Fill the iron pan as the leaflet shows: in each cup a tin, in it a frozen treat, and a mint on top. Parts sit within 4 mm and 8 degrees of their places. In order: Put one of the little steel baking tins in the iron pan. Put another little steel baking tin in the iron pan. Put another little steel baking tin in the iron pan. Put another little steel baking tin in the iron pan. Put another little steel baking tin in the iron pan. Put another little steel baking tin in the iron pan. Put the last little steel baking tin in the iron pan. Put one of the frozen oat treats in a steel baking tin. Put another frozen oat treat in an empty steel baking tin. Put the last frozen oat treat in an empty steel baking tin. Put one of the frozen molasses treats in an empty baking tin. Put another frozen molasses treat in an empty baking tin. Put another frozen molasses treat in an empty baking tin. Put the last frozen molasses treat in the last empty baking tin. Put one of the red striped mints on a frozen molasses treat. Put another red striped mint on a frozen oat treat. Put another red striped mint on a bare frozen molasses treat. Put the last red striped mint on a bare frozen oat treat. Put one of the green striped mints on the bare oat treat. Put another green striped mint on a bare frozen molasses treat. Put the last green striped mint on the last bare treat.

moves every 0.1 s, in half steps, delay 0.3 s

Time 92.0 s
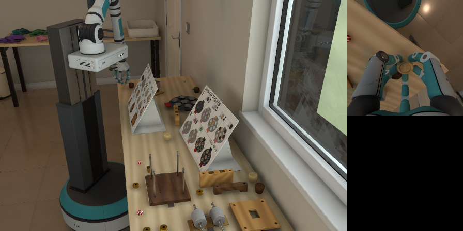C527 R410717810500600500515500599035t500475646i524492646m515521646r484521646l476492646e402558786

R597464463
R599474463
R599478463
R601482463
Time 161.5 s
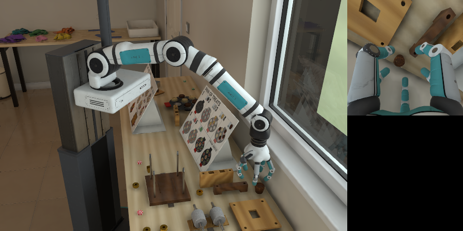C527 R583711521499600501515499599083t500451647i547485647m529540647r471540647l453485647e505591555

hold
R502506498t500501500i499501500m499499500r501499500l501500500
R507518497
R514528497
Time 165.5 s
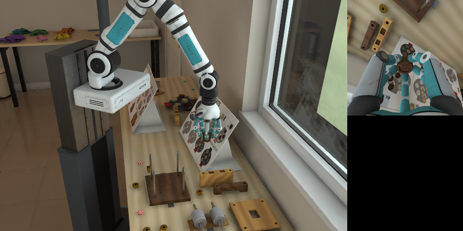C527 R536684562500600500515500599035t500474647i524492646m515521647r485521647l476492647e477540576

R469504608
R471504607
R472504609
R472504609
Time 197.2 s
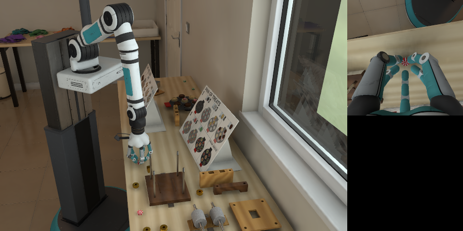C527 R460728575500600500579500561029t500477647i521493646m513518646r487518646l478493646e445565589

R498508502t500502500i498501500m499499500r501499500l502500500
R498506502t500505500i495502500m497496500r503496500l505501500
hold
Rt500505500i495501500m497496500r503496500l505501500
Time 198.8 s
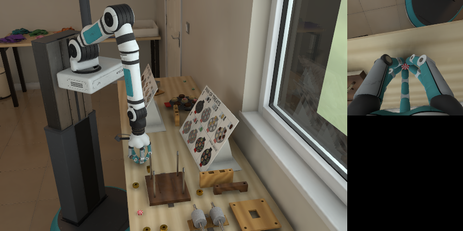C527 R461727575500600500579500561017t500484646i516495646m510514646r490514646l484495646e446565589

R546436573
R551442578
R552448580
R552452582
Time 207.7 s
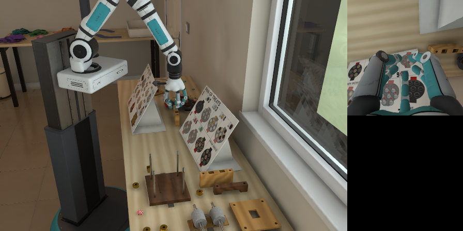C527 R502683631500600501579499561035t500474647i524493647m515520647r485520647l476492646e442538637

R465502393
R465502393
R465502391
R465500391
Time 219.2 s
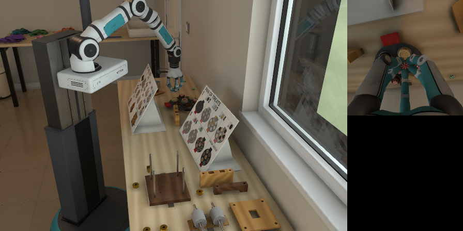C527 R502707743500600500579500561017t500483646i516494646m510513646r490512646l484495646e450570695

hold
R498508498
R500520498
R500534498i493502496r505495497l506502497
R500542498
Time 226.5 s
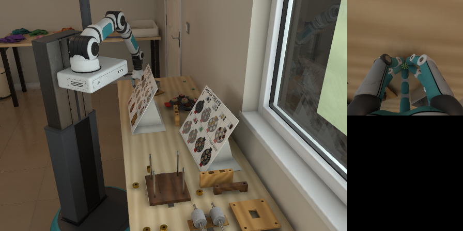C527 R439728796500600500564500577017t500483646i516494646m510513646r491513646l485495646e417593725

R584446458
R589456455
R591462454
R593468454
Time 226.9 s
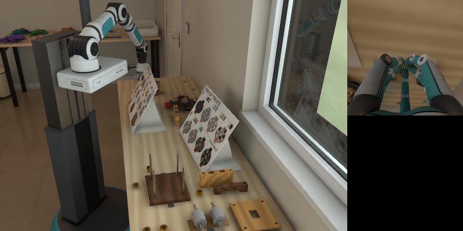C527 R450713791500600500564499577016t500483646i516494646m510513646r491513646l484495646e422581720

R593472452
R592476450
R592480450
R592482448
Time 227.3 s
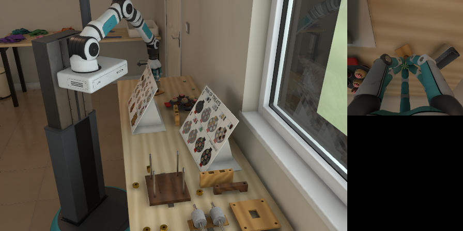C527 R469705782500600500564500576016t500483646i517494646m510513646r491513646l484495646e431576713

R592484448
R592486450
R594492450
R595496452
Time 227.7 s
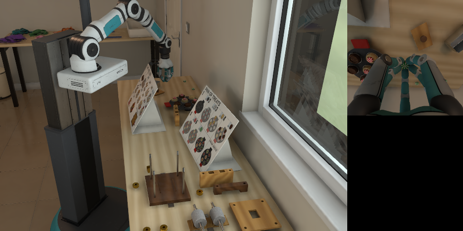C527 R489701771500600500564500577016t500483646i517494646m510513646r491513646l484495646e441575707

R592502450
R590510450
R581522454
R568530459
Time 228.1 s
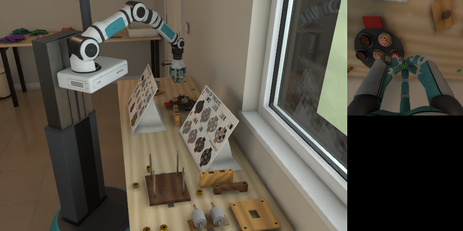C527 R510699761500600500564500576017t500483646i517494646m510513646r491513646l484495646e450579701

R545530471t500505497i494503497m496495497r503494496l507502496
R525522483
R509510494
hold
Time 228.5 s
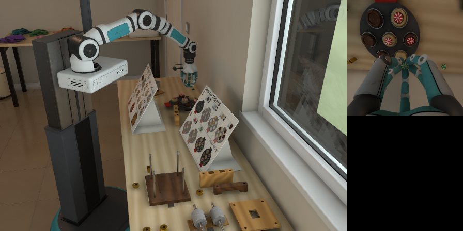C527 R528704752500600500564500577017t500483646i517494646m510513646r491513646l484495646e459589696

hold
hold
hold
hold
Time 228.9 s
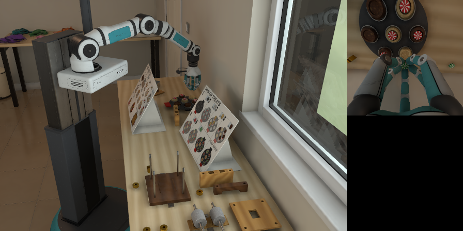C527 R532707750500600500564500576017t500483646i517495646m510513646r490512646l484495646e461594695

R496496499
R494496499
hold
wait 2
R496508499
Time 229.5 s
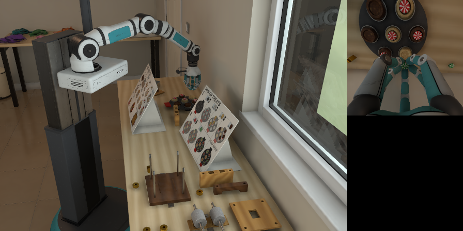C527 R531707750500600500564500576017t500483646i517495646m510513646r490513646l484495646e461593695

R496518499500502500500r504495497
R498532500
R498540500
R496540499
R498530498t500503498i495502498m497496497r503496498l505502498
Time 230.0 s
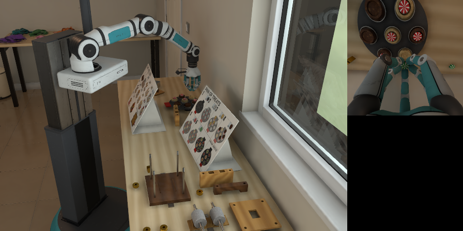C527 R531709750500600500565500576017t500483646i517495646m510513646r490513646l484495646e461594696

R498520498t500501499i498501499m499499499r501499499l502501499
R498512498t500499500i501500500m500501500r499500500l499500500
R496504499
R496502499t500499500i501500500m501500500r500501500
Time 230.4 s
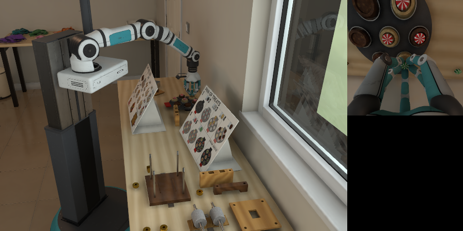C527 R531718750500600500565500576017t500483646i517495646m510513646r490513646l484495646e462602696

Rt500499500i501500500m501501500r500501500l499499500
Rt500497500i503499500m502502500r498503500l497499500
Rt500496500i504499500m503504500r497504500l495498500
Rt500498500i503499500l497499500
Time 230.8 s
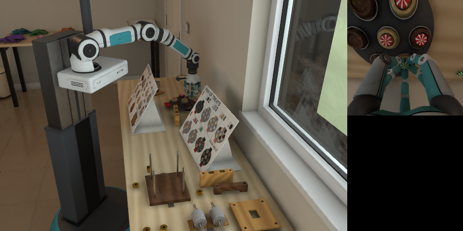C527 R531720750500600500565500576020t500481646i518494646m511514647r489514646l483494646e462603696

R498496498t500499500i501499500m501502500r499502500
R495484497t500499500i501500500m501502500r499502500l499500500
R491468498t500498500i502499500m501502500r499502500l498499500
R481444497t500497500m502502500r498502500l497499500
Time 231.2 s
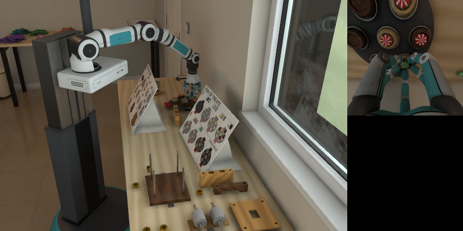C527 R531720750500600500565500576027t500478646i521493646m513517646r487517646l479493646e462603696

R465424498i502499500m501502500r499502500
R449414499
R435414500
R425418500
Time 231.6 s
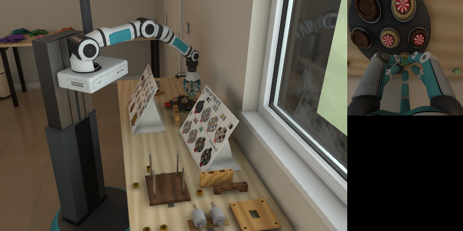C527 R530714750500600500565500576032t500476646i523493646m514519646r486519646l478492646e461596696

R420424499
R420432497
R426440498
R447456498
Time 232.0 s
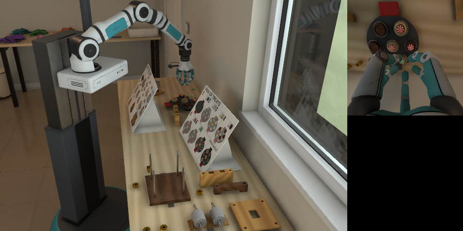C527 R517696750501600500565499576034t500475646i524492646m515520646r485520646l476492646e453574695

R467472498
R484486499
hold
hold
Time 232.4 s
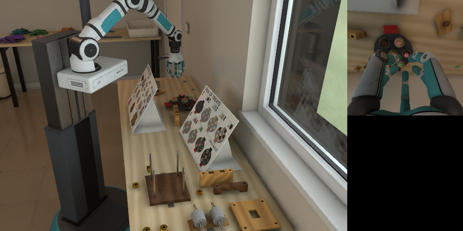C527 R503684750501600500565499576034t500475646i524492646m515520646r485520646l476492646e444559692

hold
hold
hold
R500498498
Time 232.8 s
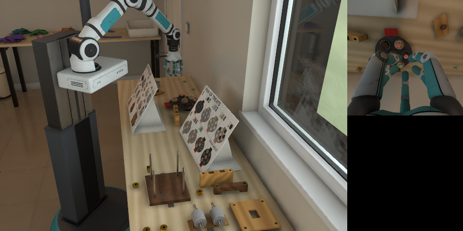C527 R501683750500600500565500576034t500475646i524492646m515520646r485520646l476492646e442558692

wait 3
B499501500
B498505500
B495510500
R498500500 B493516500
B490522500
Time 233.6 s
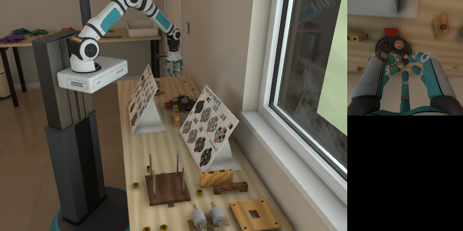C527 R501683750500600500565500576034t500475646i524492646m515520646r485520646l476492646e443558692

B488527500
B485530500
B484534500
B482537500
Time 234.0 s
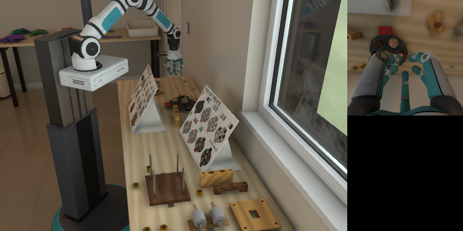C527 R501683758500600500565500576034t500475646i524492646m515520646r485520646l476492646e443558699

B481540500
B480542500
B480543500
B480543500
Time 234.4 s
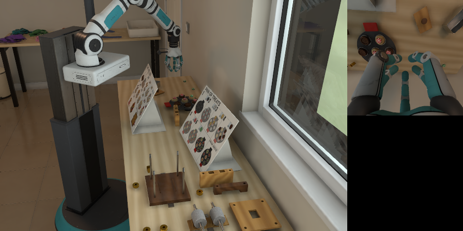C527 R501683775500600500565500576034t500475646i524492646m515520646r485520646l476492646e443558715

B480543500
B481542500
B482540500
B483537500
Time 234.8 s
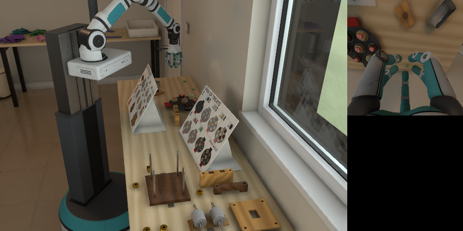C527 R501683795500600500565500576034t500475646i524492646m515520646r485520646l476492646e443558735

B484533500
B486530500
B488526500
B490521500
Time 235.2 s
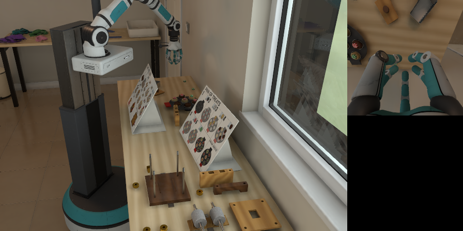C527 R502683813500600500565500576034t500475646i524492646m515520646r485520646l476492646e443558754

B492515500
B495509500
hold
hold
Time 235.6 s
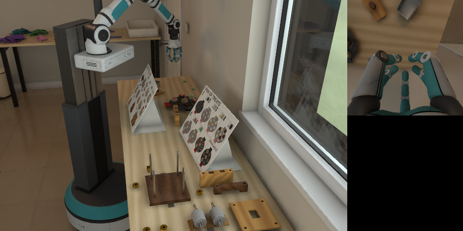C527 R502683825500600500565500576034t500475646i524492646m515520646r485520646l476492646e443558766

hold
hold
hold
hold
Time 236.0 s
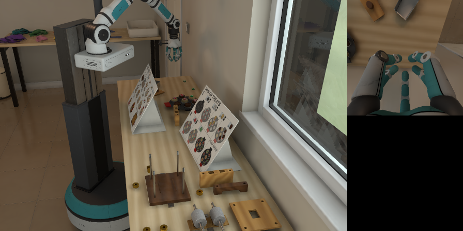C527 R501683826500600500565500576034t500475646i524492646m515520646r485520646l476492646e443558769

hold
hold
R505508503
R514524512
R531546523
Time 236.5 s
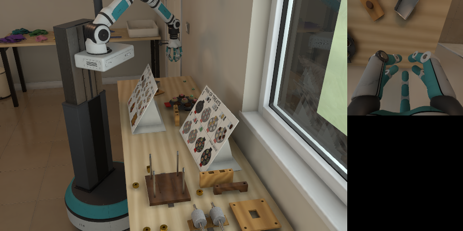C527 R502683826500600500565500576034t500475646i524492646m515520646r485520646l476492646e443558769

R547564532
R554578537
R556584538
R551586533
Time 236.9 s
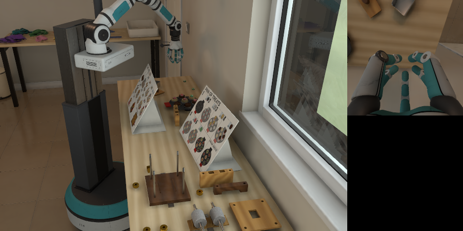C527 R505688829500600500565500576034t500475646i524492646m515520646r485520646l476492646e446564772

R542582527
R525562516
R512540508
R505516503
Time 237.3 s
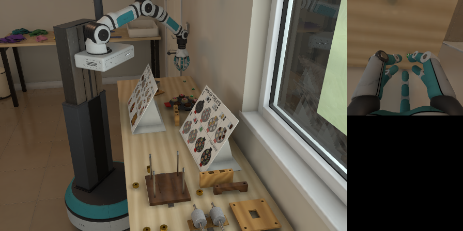C527 R517706837499600499565501576034t500475646i524492646m515520646r485520646l476492646e454588778

hold
hold
hold
R498510500t500502500i498501500m499499500r501499500l501501500
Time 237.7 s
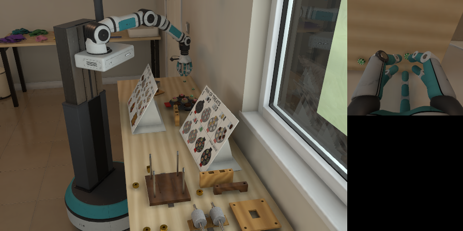C527 R521716840500600500565500576034t500475646i524492646m515520646r485520646l476492646e457601779

R499524504500498500500t500502499i496501498m498497498r502497498l504502498
R501540508t500500501i500500501m500499500r500499500l501500500
R504548509t500499500i500501500m500499500r500499500
R501548506t500503499i496502499m497496499r502496499l504501499
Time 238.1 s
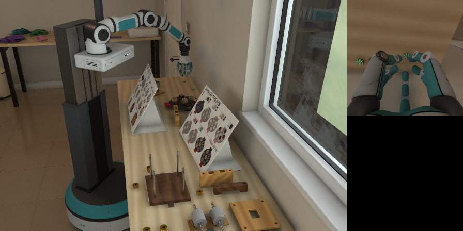C527 R521718840500600500565500576033t500476646i523492646m514520646r486520646l477492646e457602779

R498538500t500499500i501500500m501501500r499501500l499500500
R498524498t500502500i497501499m498498499r502498499l503501499
R497514496t500499501i502499501m501502501r499502501l498500501
R498506498t500501500i498500500m499499500r501499500l501500500
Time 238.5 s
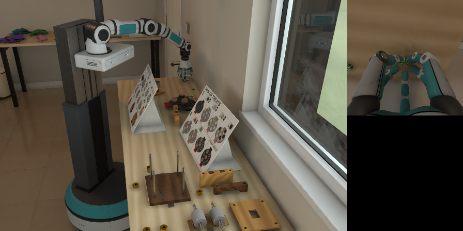C527 R522727842500600500564501576028t500477645i521494646m513517645r487517645l479493645e457615780

Rt500503499i495501499m497496499r503496499l504501499
Rt500504498i494502497m496495497r504495497l506502497
Ri494502498m497495498l506502498
Rt500503499i496501498r502497498
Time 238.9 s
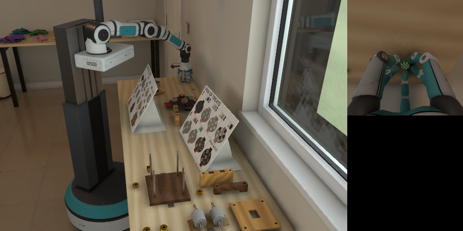C527 R522730842500600500564500576029t500477646i521493646m513518646r487518646l479493646e457620780

Rr501498500l503501499
Rt500501500
hold
hold
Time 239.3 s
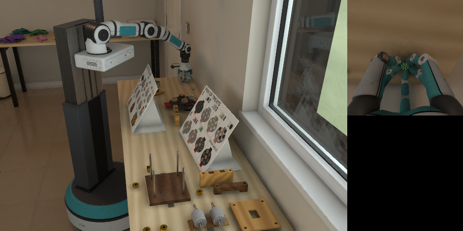C527 R522731842500600500564500576019t500481644i516494644m510514644r490514644l483494644e456620780

R495484495r501498499
R496464491
R498436478
R496422458r502498499
R496422434
R494432414
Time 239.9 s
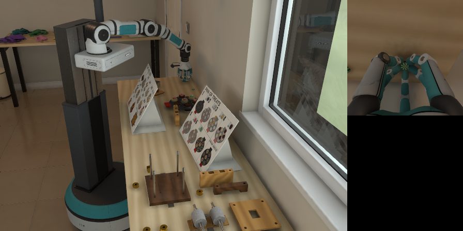C527 R522728842500600500564500576019t500481644i516494644m510514644r490514644l483494644e457615780

R493446400
R494458395i498501499m498499499
R494466391
R495472389r501498498
